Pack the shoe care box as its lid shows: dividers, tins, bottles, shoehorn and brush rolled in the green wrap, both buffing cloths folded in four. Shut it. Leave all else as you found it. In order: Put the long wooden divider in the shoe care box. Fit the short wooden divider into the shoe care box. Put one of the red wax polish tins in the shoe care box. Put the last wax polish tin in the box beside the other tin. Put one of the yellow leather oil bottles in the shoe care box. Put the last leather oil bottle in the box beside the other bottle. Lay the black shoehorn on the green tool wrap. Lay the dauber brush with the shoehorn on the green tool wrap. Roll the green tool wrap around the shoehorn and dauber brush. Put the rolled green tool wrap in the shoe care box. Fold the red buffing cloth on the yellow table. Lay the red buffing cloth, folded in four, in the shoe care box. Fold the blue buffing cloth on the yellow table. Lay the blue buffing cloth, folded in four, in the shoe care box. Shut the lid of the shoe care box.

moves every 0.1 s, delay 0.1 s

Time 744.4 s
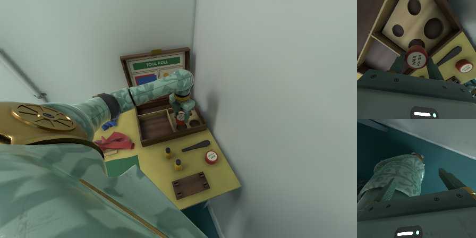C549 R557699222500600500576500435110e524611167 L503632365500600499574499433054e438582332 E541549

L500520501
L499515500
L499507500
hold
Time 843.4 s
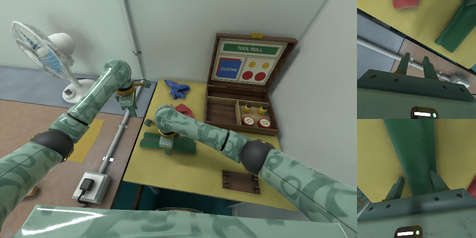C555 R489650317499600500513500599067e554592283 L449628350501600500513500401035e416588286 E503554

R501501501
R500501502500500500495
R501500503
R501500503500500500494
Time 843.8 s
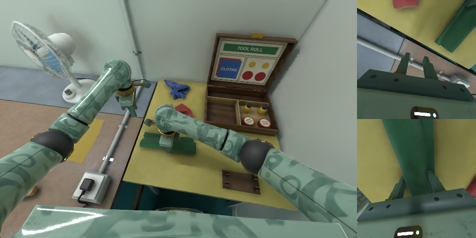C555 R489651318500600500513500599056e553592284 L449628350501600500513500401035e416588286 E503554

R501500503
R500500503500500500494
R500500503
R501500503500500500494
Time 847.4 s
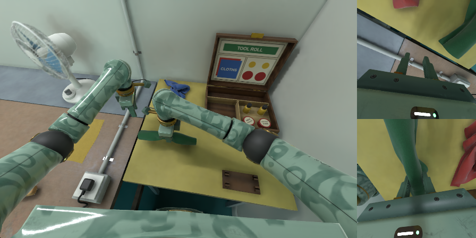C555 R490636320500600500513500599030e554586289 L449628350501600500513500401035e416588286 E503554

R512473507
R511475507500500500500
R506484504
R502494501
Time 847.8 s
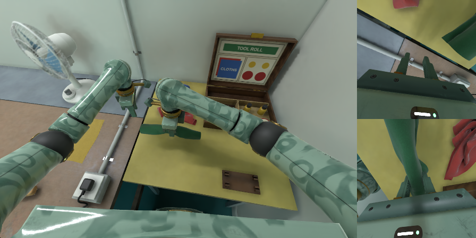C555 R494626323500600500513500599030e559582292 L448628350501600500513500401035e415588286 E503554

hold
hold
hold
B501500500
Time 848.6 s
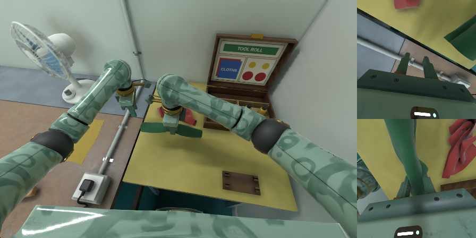C555 R494625323500600500513500599030e559581293 L449628350501600500513500401035e416588287 E503554

B508499500
B509499500
B510500500
B511500500
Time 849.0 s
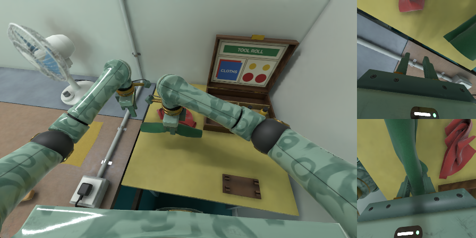C555 R494625323500600500513500599030e559581293 L448628350501600500513500401035e415588286 E503554

B511499500
B510499500
B509500500
B509500500
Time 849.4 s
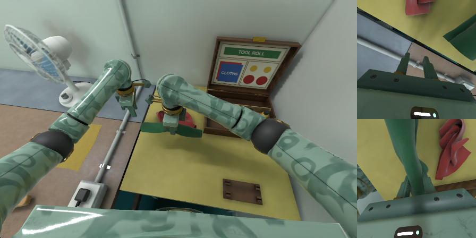C555 R494625323500600500513500599030e559581293 L448628350501600500513500401035e415588286 E503554

B508499500
B507499500
B505500500
B504500500
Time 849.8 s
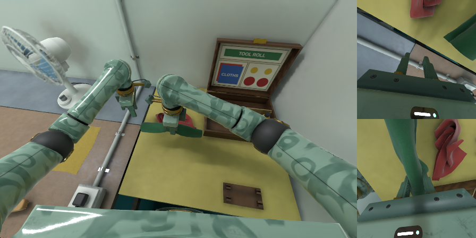C555 R494625323500600500513500599030e559581293 L448628350501600500513500401035e415588286 E503554

hold
B501500500
B503500500
B506500500
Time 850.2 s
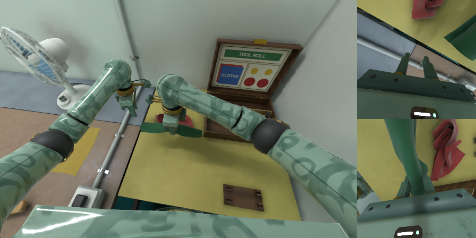C555 R494625323500600500513500599030e559581293 L449628350501600500513500401035e415588286 E503554

B508499500
B508499500
B506500500
hold
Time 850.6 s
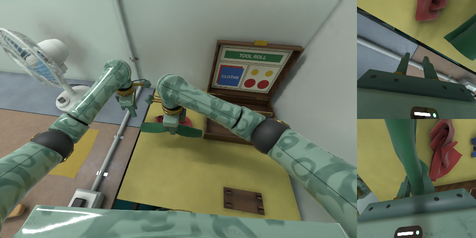C555 R494625323500600500513500599030e559581293 L449628350501600500513500401035e415588286 E503554

hold
hold
hold
hold
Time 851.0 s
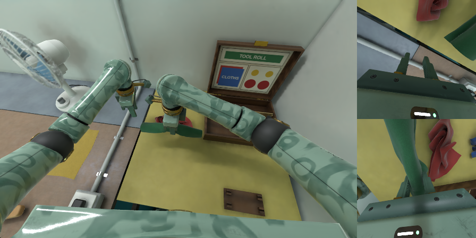C555 R494625323500600500513500599030e559581293 L449628350501600500513500401035e416588287 E503554

hold
hold
hold
R500498500e501501503 L500498500e498503502
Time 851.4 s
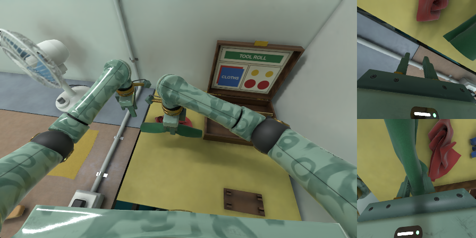C555 R494625323500600500513500599030e559581293 L449628350501600500513500401035e416588286 E503554

Re502504506 Le496506504
Re503506509 Le494509506
Re503507511 Le492510507
Re503507512 Le491510508
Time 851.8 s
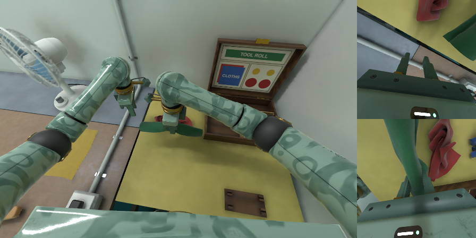C555 R494621322500600500513500599030e560579294 L448625349501600500513500401035e414587287 E503554

R500499499e503506512 Le491508509
Re503505511 L500500499e492507508
R500500499e502503508 Le494505506
R500500499500500500504e501502505 L500501499
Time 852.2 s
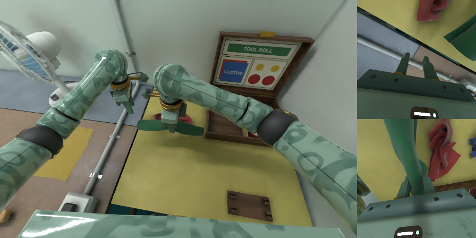C555 R494613319500600500513500599029e561574296 L448617346500600501513501401035e410583287 E503554

L500499500
hold
hold
hold
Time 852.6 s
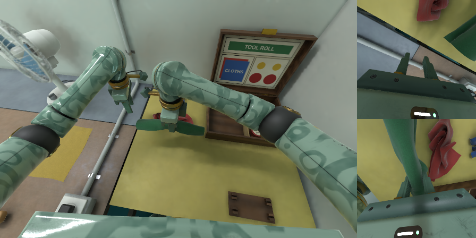C555 R494612319500600500513500599029e561573296 L448615345500600500513500401035e409582287 E503554

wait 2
R500499501
R502497507
R507493519501499500500
R516487535502499500500e500495502
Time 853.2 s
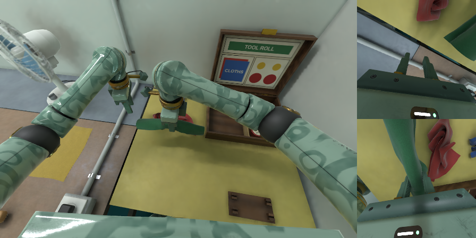C555 R494611320500600500513500599029e561573297 L448615345501600500513500401035e409582287 E503554

R528483550503499500500e501496502
R541483558504499499500e504498501
R554486559505500499500e507501500
R564491554505501499500e510505497
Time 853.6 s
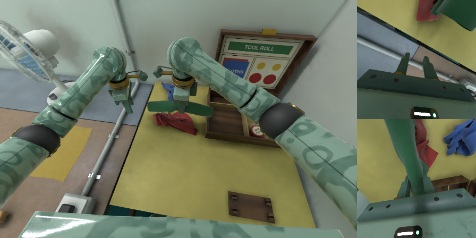C555 R505605339500600503511497599029e562571298 L448616345501600500513500401035e409582287 E503554

R572496546505501499500e513509495
R578501537505501499500e515512493
R582507528505501498500e517514490
R582512518504501498500e519516488
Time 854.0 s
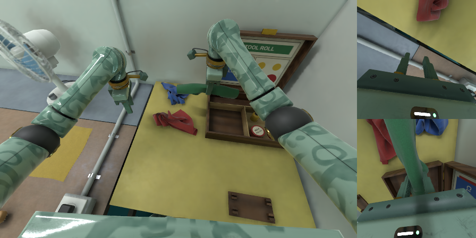C555 R534603360500600508512492599029e567573296 L448615345501600500513500401035e409582287 E503554

R578515509504501498500e520517487
R570516502504501498500e518517486 L500500499
R558514497e515515486
R543511494502500499500e512511489
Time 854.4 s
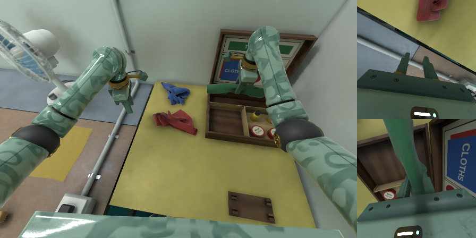C555 R565609366501599514513486598029e575580291 L448616345501600500513500401035e409582287 E503554

R526507495e507507493
R511503498501500499500
hold
hold
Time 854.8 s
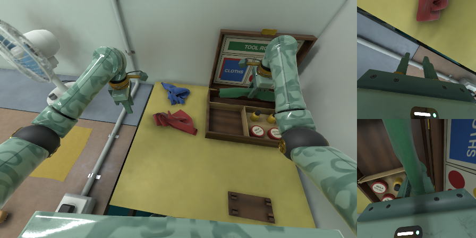C555 R578613364502599515513484598029e578583288 L448616345501600500513500401035e409583287 E503554

hold
hold
hold
hold
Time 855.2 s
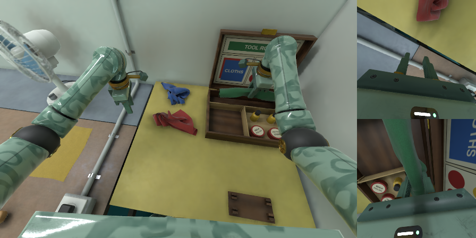C555 R578613364502599516513484598029e578583288 L448616345501600500513500401035e409583287 E503554

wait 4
R501500499
R502502500499500500500
R503504500
R503504501
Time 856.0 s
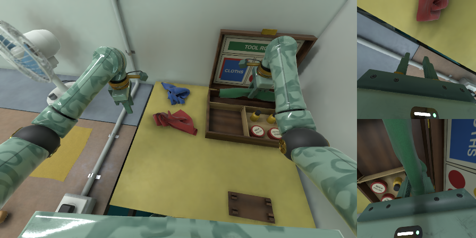C555 R578613364502599515513485598029e578583288 L448616345501600500513500401035e409583287 E503554

R503504500499500500500
R503504500
R502504500
R502504500
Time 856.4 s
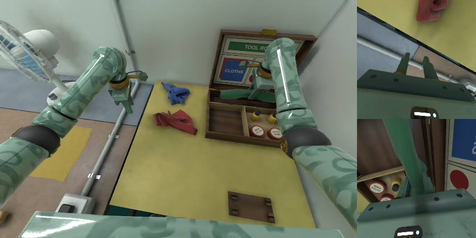C555 R580615365502599514513486598029e579582288 L448616345501600500513500401035e409583287 E503554

R503504500499500500500
R503504501
R503504501499500500500
R503504500
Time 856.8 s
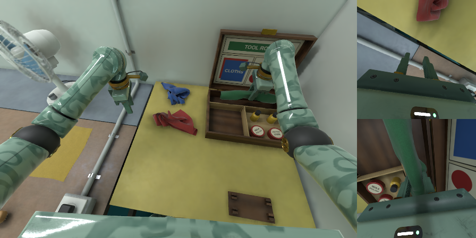C555 R581618365502599512513487598029e580582288 L448616345501600500513500401035e409583287 E503554

R503504500499500501500
R503505500
R502504501499500500500
R502504500
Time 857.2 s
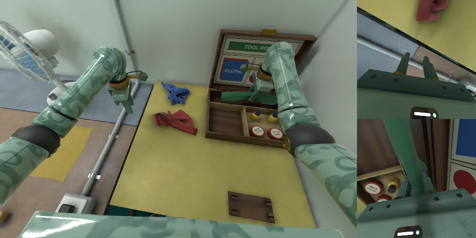C555 R582620366501599511513489599029e580581289 L448616345501600500513500401035e409583287 E503554

R501504500499500500500
R501505499
R500505500
R500505499499500500500
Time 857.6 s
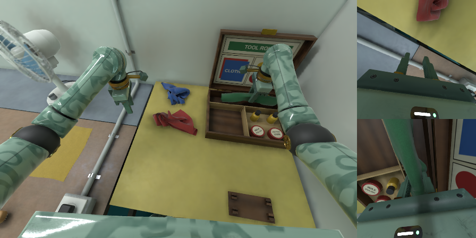C555 R582622366501600509513490599029e580580289 L448616345501600500513500401035e409583287 E503554

R499505499
R499504500499500500500
R500505500499500500500
R500505500
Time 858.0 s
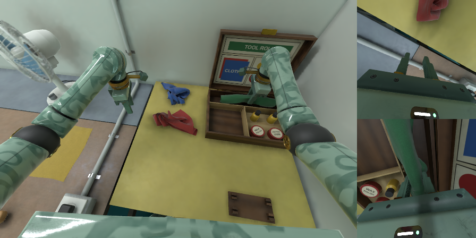C555 R582625366501600508513492599029e580580290 L448616345501600500513500401035e409583287 E503554

R500505499499500500500
R500505499
R500504500
R500503501
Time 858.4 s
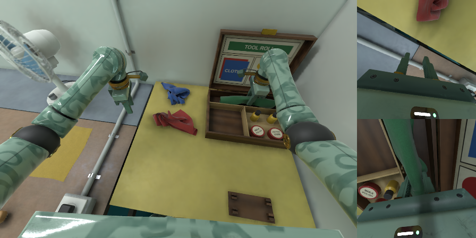C555 R582627366501600506513493599029e580579290 L448616345501600500513500401035e409583287 E503554

R501503501499500501500
R500503501
R500503501
R500503501
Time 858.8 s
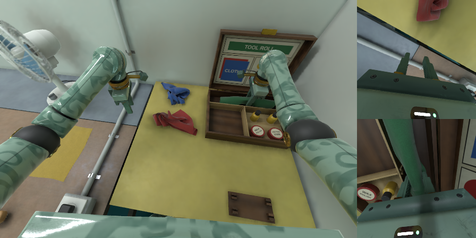C555 R583629366500600505513495599029e579578291 L448616345501600500513500401035e409583287 E503554

R500503502
R500503502
R501503503
R501502503
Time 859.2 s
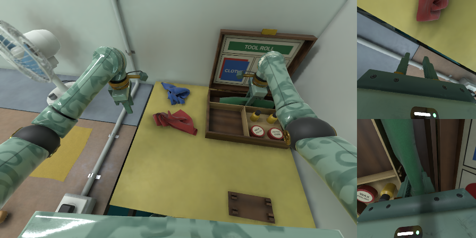C555 R583631367501600505513495599029e579577292 L448616345501600500513500401035e409583287 E503554

R500502503
R500502502
R500502503
R500502502
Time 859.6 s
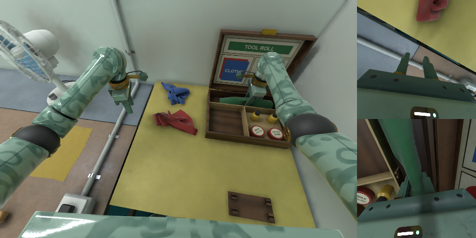C555 R583632369501600505513495599029e578575293 L448616345501600500513500401035e409583287 E503554

R500502502
R500502501
R500502501
R500502501
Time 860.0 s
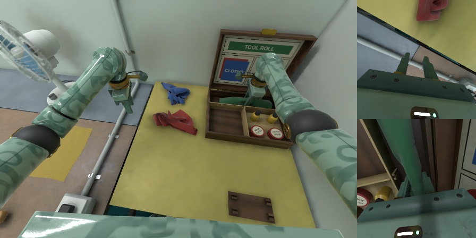C555 R583633369501600505513495599029e578573294 L448616345501600500513500401035e409583287 E503554

hold
R501502500
hold
R500502499
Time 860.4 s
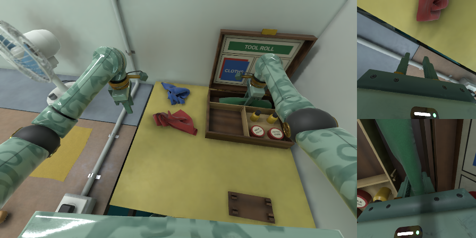C555 R583634370501600506513494599029e577572295 L448616345501600500513500401035e409583287 E503554

hold
R500501499
hold
hold
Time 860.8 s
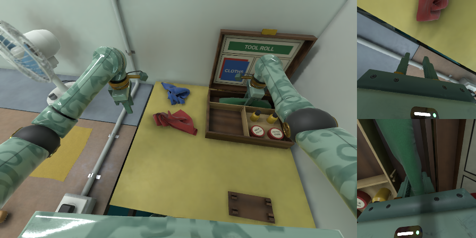C555 R583635370500600506513494599029e577572295 L448616345501600500513500401035e409583287 E503554

R500500499499500499490
R500500498500500499507
R499500497500500500500
R500500497500500500512
R500499498
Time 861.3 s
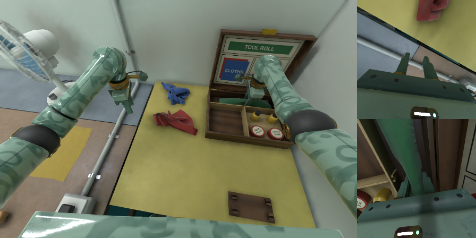C555 R583635369501600505513494599029e578573294 L448616345501600500513500401035e409583287 E503554

R500499499
hold
hold
hold
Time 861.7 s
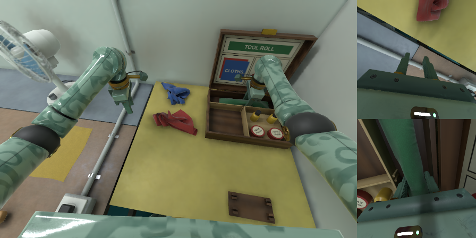C555 R583635369501600505513495599041e578574294 L448616345501600500513500401035e409583287 E503554

hold
R500496499
R500492499
R500488498
R500485499
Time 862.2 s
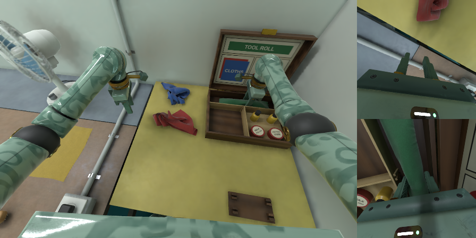C555 R583633369501600505513495599041e578575293 L448616345501600500513500401035e409583287 E503554

R500485499
R500485498
R499485498
R499484497501500500500
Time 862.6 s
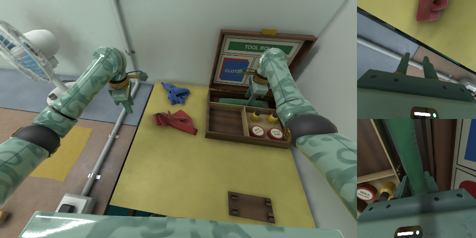C555 R583627368501600506513494599041e579575293 L448616345501600500513500401035e409583287 E503554

R497482496504500500500
R495481494508500499500
R495483495508500499500
R497488495505500500500
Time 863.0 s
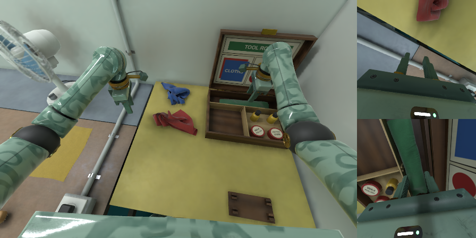C555 R581620367502599512513488598041e580580289 L448616345501600500513500401035e409583287 E503554

R499494497502500500500
R500498499501500500500
hold
hold
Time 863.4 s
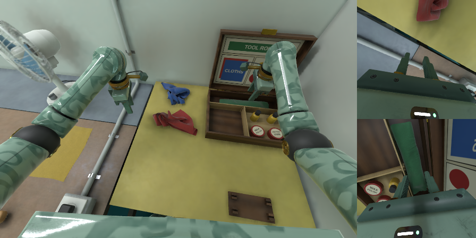C555 R581617366502598517513483598041e580584287 L448616345501600500513500401035e409583287 E503554

R493499497500504501500 L505500501500503500500
R486499494501509502497 L511500502500507500500e506497506
R480500491501513502500 L516500503500511500500e507494508
R476500489501515502500 L519500504500513500500e509493509
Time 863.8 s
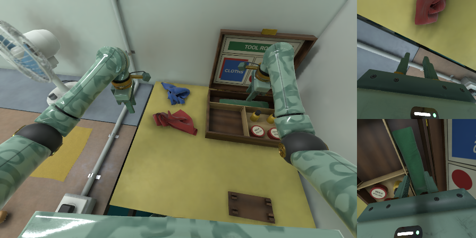C555 R577617364502598518522482596038e578585286 L451616346500600500506500400035e411582288 E503554

R474500488501516503500 L521501504500514500500
R474500488501516503500 L521501504500514500500
R475500488501516503500 L521500504500515500500
R476500489501516503497 L519500504501514500500
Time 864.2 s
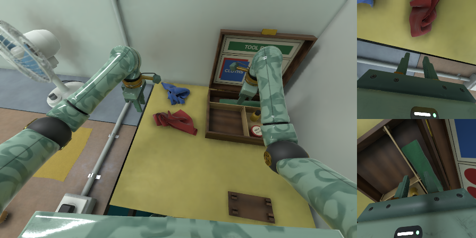C555 R566617359502598520544482588038e570591283 L460616348500600499485499401035e416581292 E503554

R485500493500510502500e500504497 L512500502501508500500
R494499498e524496501
R500499500e536491502
Re537487503 L500499500500500500500
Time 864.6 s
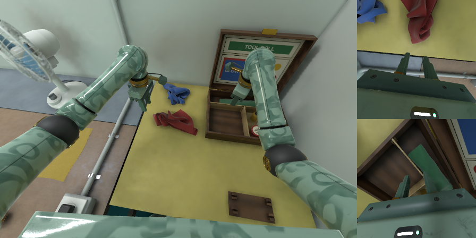C555 R561617357503598520555482582035e570593281 L464616349500600500475500403035e421581294 E503554

Re537484503
Re535481503
Re533478504 L500500499
Re531476504
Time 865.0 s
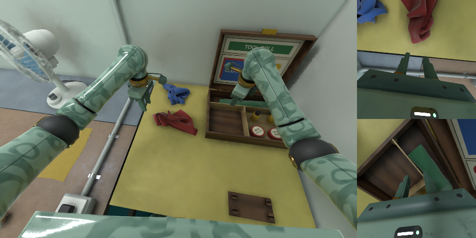C555 R560617357503598520555482582035e584587283 L464616349500600500475500403035e421581294 E503554

Re528474505
R500499499e524474505
R493499496501505501500e514483503 L507500501500505500500
R483499491501512503500 L515500503500511500500
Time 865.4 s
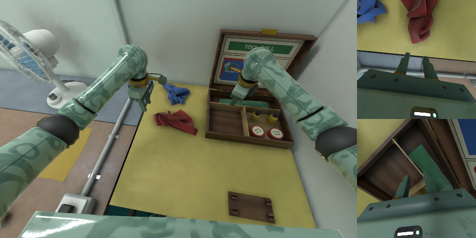C555 R560617356503598520556482581035e596577285 L464616349500600500474500403035e421581293 E503554

R480500488501516504500 L520501504500512500500
R482500487501516504500 L521502503500511500500
R485501486500516503500 L520502502501510500500
R488501485500516503500 L519502502501509500500
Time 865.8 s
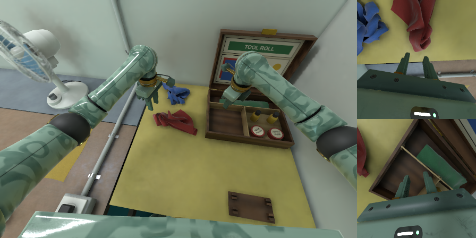C555 R552617351503598521573484566035e596576285 L473617351500600499458499409035e428580295 E503554

R489501485500516504500 L519502502500508500500
R490502485500516504500 L520502502500507499500
R490502485500517504500 L520503502501507499500
R489501485501517503500 L519503502501508500500
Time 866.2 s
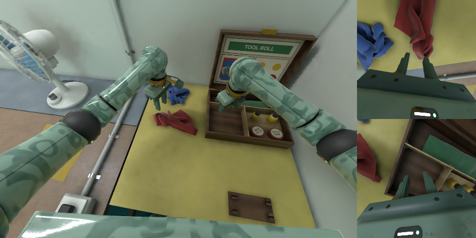C555 R548618345503598520588488546035e596578284 L481619352500600499448500415035e435580297 E503554

R489501485501516503500 L519502502500508500500
R489501485500516504500 L520502502500508500500
R490501485500516504500 L520503502501508500500
R489502485500516504500 L519503502501508500500
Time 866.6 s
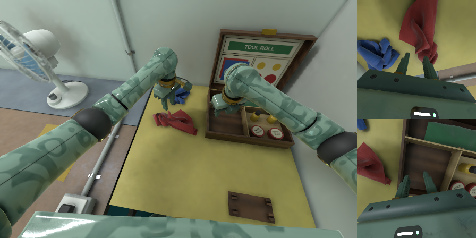C555 R543618339503598521597492523035e597579283 L489620353500600499438499422035e443578298 E503554

R489502485500517504500 L518503502500508500500
R489501486500517504500 L518503502500507499500
R489501486499516503500 L515507502501506499500
R489502487498516503500 L510512501501504500500
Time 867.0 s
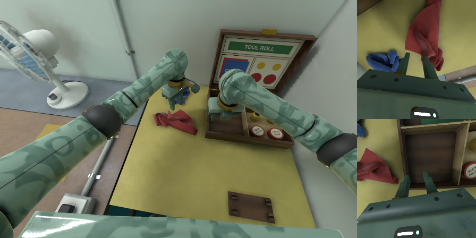C555 R539619333503598520600497499035e596579282 L497622354500600499430500429035e450576299 E503554

R490502488497516503500 L504517500
R491502489497516504500e495503501 L502519500
R492502491497513503500 L500517500
R494501493497509502500 L499512499
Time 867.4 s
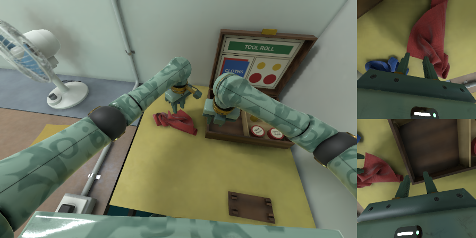C555 R535620328502599516597502475035e595580283 L499629354499600500428499431035e454576298 E503554

R496500496499505501500 L499506499
hold
hold
hold
